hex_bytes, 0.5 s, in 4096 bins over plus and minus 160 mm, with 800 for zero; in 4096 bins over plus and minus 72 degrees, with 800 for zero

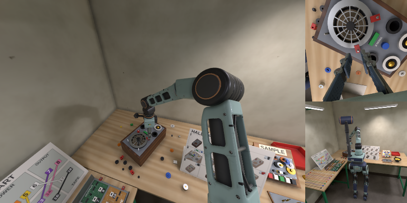R -23 599 458, 0 100 0, -9 0 100, 28. Base. Head 17 35. Camera 1575, 0 57 82, 100 0 0

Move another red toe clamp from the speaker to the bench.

7E283882C8017FA7E7CCE800800800800800
